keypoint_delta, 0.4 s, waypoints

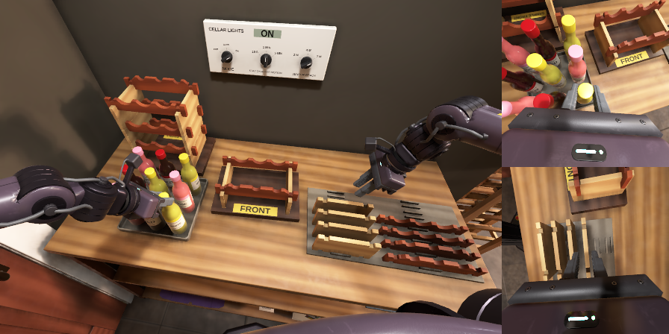R 309 546 375, -33 94 6, 17 0 98, 23. L -236 538 336, 28 81 51, 88 0 -48, 28. Base. Head -12 50. Camera 725, 0 77 64, 100 0 0

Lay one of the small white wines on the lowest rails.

R500500500 L506472498476499513525498488 B500500500 E501500
